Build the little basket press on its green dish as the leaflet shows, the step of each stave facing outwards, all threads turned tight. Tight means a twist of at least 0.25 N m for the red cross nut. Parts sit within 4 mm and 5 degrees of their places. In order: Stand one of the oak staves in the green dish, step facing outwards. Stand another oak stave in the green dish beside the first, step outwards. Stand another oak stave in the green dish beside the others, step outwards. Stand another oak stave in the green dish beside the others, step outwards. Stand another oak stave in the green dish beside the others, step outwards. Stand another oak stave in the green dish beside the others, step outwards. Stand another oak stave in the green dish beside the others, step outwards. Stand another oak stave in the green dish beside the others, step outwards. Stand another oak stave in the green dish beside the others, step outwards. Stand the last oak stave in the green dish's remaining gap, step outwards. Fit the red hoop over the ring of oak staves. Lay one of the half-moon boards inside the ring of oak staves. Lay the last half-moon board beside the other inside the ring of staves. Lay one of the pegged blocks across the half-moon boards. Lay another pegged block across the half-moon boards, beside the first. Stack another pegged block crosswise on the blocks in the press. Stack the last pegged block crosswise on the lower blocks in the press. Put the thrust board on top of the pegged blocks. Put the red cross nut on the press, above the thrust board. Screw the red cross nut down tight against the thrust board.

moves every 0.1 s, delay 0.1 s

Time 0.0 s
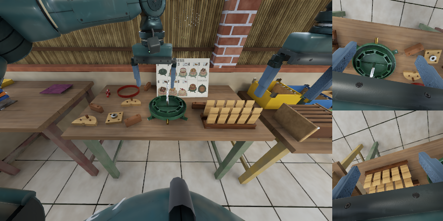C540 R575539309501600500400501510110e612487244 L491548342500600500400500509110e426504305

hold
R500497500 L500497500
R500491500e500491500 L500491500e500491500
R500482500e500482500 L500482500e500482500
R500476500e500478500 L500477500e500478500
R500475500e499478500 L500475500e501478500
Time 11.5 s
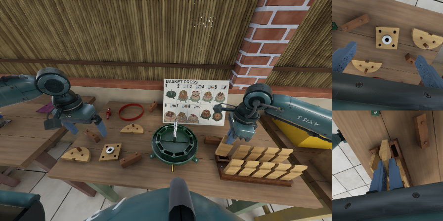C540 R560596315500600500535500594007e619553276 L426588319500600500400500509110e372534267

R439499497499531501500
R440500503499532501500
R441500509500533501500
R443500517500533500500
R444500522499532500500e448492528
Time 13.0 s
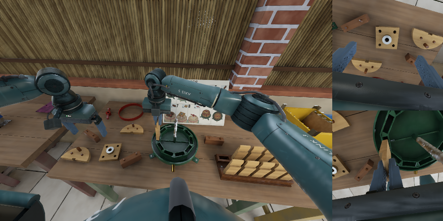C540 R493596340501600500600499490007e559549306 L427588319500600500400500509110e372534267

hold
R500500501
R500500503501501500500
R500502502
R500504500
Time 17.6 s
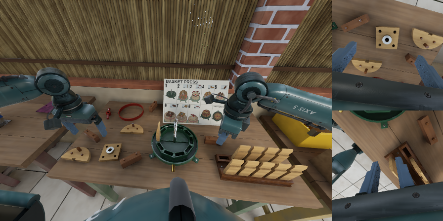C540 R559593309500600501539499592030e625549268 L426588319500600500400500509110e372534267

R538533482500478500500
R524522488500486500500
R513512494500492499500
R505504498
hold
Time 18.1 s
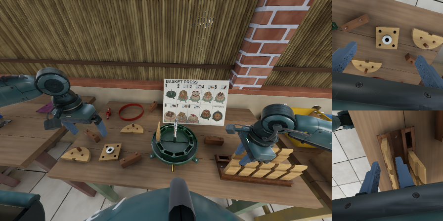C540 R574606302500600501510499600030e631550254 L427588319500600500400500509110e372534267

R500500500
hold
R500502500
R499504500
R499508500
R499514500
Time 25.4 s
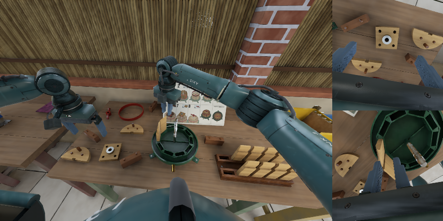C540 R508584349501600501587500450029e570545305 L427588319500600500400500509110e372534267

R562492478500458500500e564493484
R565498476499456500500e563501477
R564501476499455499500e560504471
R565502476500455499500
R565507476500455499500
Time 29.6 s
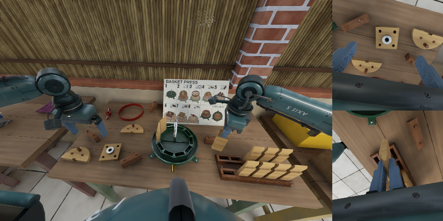C540 R554594322501600500544499590007e615552281 L427588319500600500400500509110e372534267

R434500507500519500500e454500541
R434500507500520500500
R434500506500520500500
R434500506500519500500
R436500506500519501500
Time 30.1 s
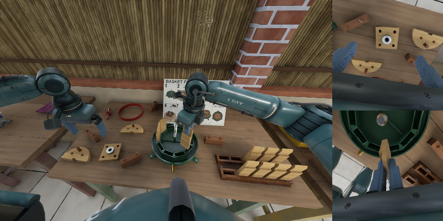C540 R518594326502600500573499568007e586552300 L427588319500600500400500509110e372534267

R444504506500516501500
R454508505500513500500
R470509503501509500500
R484509502501505501500
R494506501500502501500
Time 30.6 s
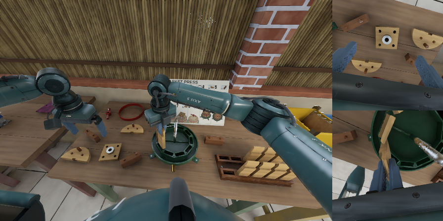C540 R497597328502600500586498551007e566553305 L427588319500600500400500509110e372534267

hold
hold
hold
R501501500
R501502500
R501504500500501500500
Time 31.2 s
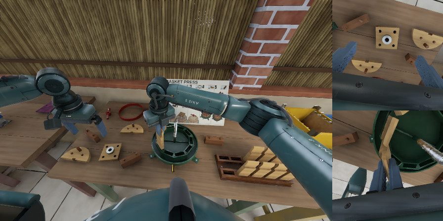C540 R496598328502600500586499551007e566554305 L427588319500600500400500509110e372534267

R500505500
R500505500
R500505499
R500505499
R501506499
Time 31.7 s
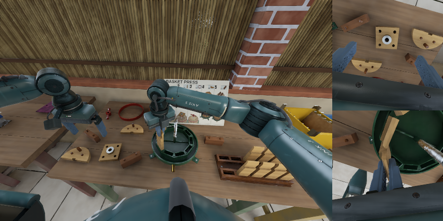C540 R496601328501600501587499550007e566555304 L427588319500600500400500509110e372534267

R501506500
R501506500
R501505499
R501505499
R501505499
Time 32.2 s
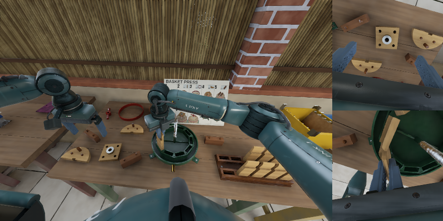C540 R496604328501600501587499550007e566557304 L427588319500600500400500509110e372534267

R501505500
R501505499
R501506499
hold
R501502499
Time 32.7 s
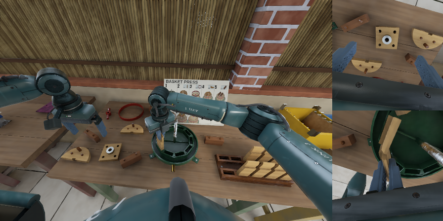C540 R496606328501600501587499550007e567558304 L427588319500600500400500509110e372534267

hold
hold
R500500500500500500500
hold
hold
hold
R500500500500500500515
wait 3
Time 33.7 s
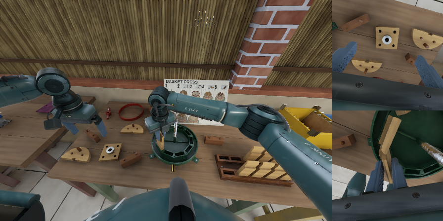C540 R496606328501600501587499550022e567558304 L427588319500600500400500509110e372534267

R500498500
R501493499499500500500
R501485499
R502475499
R506472498500498499500
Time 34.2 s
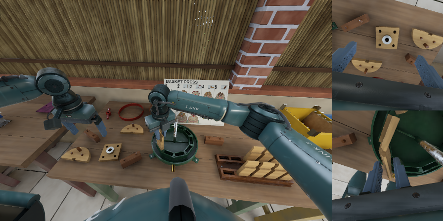C540 R497602328501600500587499550022e567555304 L427588319500600500400500509110e372534267

R518478495500494499500
R532487492500490500508
R547495487500487500500
R557499483500484500500
R562500481500482500500
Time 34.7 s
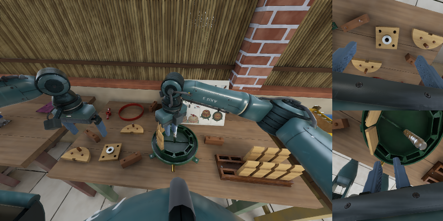C540 R513593323501600501577499564022e587552300 L427588319500600500400500509110e372534267

R564501481500481500500
R565501481500480500500
R565502481500481500500
R565505481500481499500
R565509481500481499500
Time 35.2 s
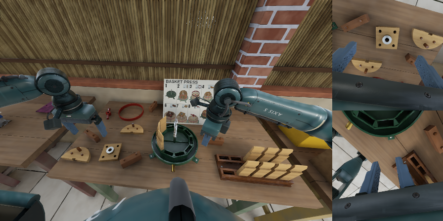C540 R549594312500600501549499587030e618552277 L427588319500600500400500509110e372534267

R564515482500481499500
R562520482500481499500
R557522483500483500500
R547519486500486500500
R532513491500490499500
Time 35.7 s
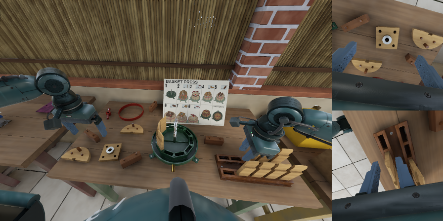C540 R581603302500600501518499598030e634549245 L426588319500600500400500509110e372534267

R518508495500494499500
R508503498
hold
hold
hold
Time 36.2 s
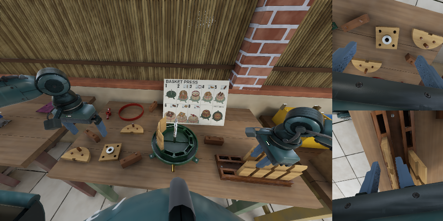C540 R589606300500600501510499599030e635548241 L427588319500600500400500509110e372534267

hold
R499503501499500500500
R499506501
R500512500
R500516500
R500518500
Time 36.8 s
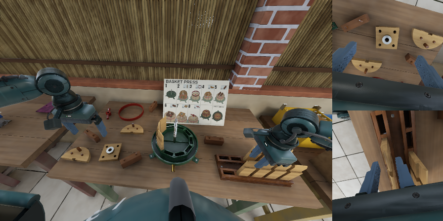C540 R588610300500600500510500599030e635549242 L427588319500600500400500509110e372534267

R500518500
R500513499
R500508500500500500470
hold
hold
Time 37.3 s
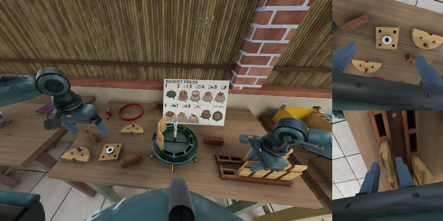C540 R588617300500600500510500600026e634551243 L427588319500600500400500509110e372534267

hold
hold
hold
R500499500
R500494500
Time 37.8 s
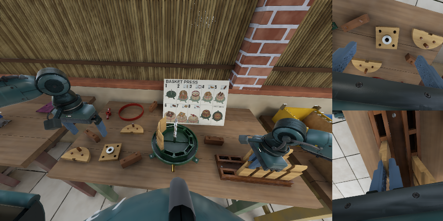C540 R588617300500600500510500600007e634551242 L427588319500600500400500509110e372534267

R500487500
R499475501500502500500
R496464504500505500500
R487460510500513500500
R476463517500523500500e493498531
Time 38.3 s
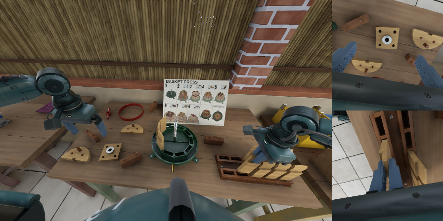C540 R586602302500600500520500598007e634549245 L426588319500600500400500509110e372534267

R466474525499535501500e485500547
R458485531499543501500
R454493534500547501500
R452497535500549500500
R453500535500549500500
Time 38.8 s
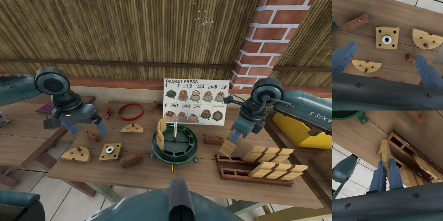C540 R563593319500600500584500554007e621551273 L427588319500600500400500509110e372534267

R453501534500549501500
R453501534501549501500
R453501535500549500500
R453500535500549500500
R453500534500549500500
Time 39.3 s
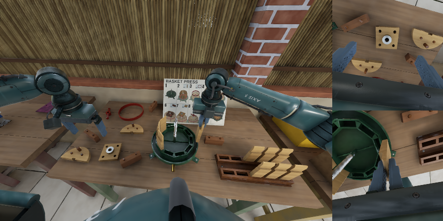C540 R537593338500600500594500466007e597553295 L427588319500600500400500509110e372534267

R453501535501549500500
R454502534501548500500
R459505531501544500500
R465508527500538500500
R475509520500527500500
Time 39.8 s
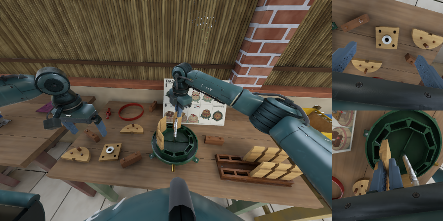C540 R514595356502600500536499407007e567551305 L427588319500600500400500509110e372534267

R485508513501517500500
R494504506501508500500
hold
hold
hold
R499500500500501500500
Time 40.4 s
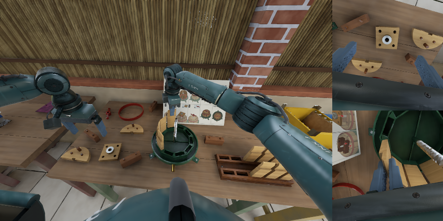C540 R510597359502600501521500402007e561551305 L427588319500600500400500509110e372534267

R498501500501501501500
R499503500
R500504500500500500500
R500505500
R500506500
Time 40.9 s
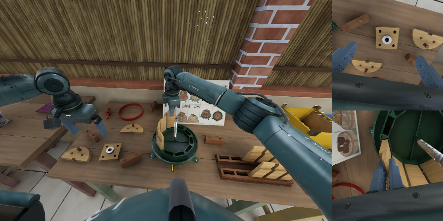C540 R509598359501600501521501402007e561552305 L426588319500600500400500509110e372534267

R500506500
R500506500
R500505500
R500505500
R500505500
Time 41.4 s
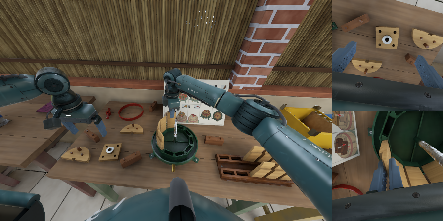C540 R509602359501600501521501402007e561554305 L427588319500600500400500509110e372534267

R500505499
R500505499
R500506500
R500506500
R500505500
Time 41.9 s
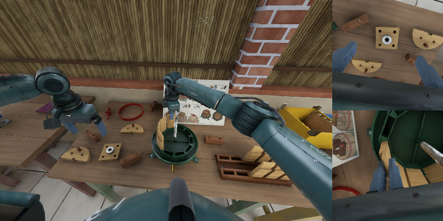C540 R509605359501600501521501402007e561555305 L427588319500600500400500509110e372534267

hold
hold
hold
R501501500500500500515
hold
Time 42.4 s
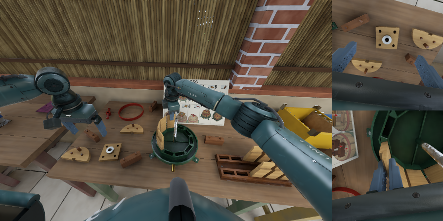C540 R509606359501600501521501402012e561555305 L427588319500600500400500509110e372534267

hold
hold
R500497500
R500491500
R500482500
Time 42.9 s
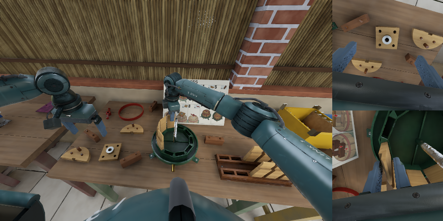C540 R510604359502600501521501402022e561555305 L427588319500600500400500509110e372534267

R501473499500499500500
R508472496500493500500
R519480493500485500500
R532490487500474500508
R544496481500462500500
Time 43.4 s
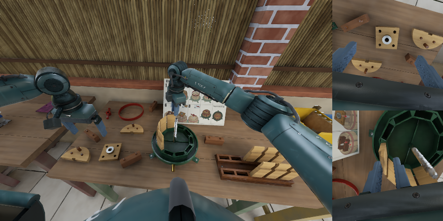C540 R518593355501600502543501410024e572550304 L427588319500600500400500509110e372534267

R553499477500455500500
R556500475500452500500
R558500474500451500500
R558500474499450500500
R558500474499450499500
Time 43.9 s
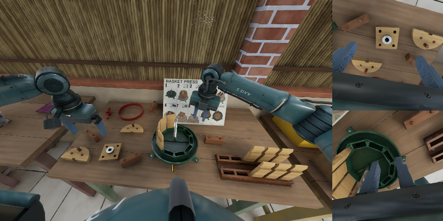C540 R548593342499600501597501478030e603551291 L427588319500600500400500509110e372534267

R558500475500450499500
R558502475500450499500
R558506475500450499500
R558512475500450499500
R558518475500450499500
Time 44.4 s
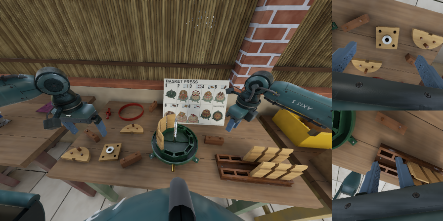C540 R580595327500600501575500566030e625550268 L427588319500600500400500509110e372534267

R555521476500453499500
R550521478500457499500
R539518483500465499500
R526513489500477499500
R514507494500487499500
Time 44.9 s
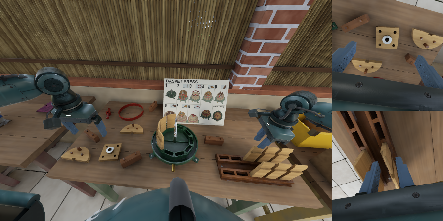C540 R603605317500600500515500599030e633549248 L426588319500600500400500509110e372534267

hold
hold
hold
R500500500
hold
R500502500
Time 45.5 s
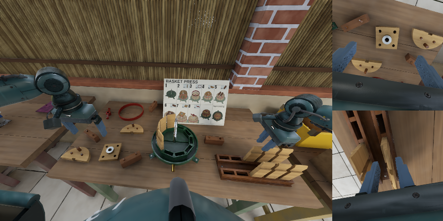C540 R605606316501600500510500599030e633549247 L427588319500600500400500509110e372534267

R499506500
R499512500
R500516500500500501500
R500517500
R500517500
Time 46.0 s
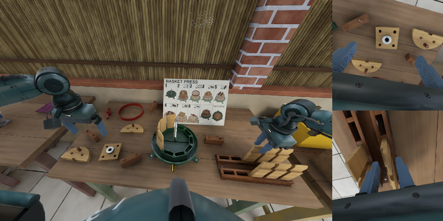C540 R604612316500600500510500599030e633551247 L427588319500600500400500509110e372534267

R500513500
R500508500500500500470
hold
hold
hold
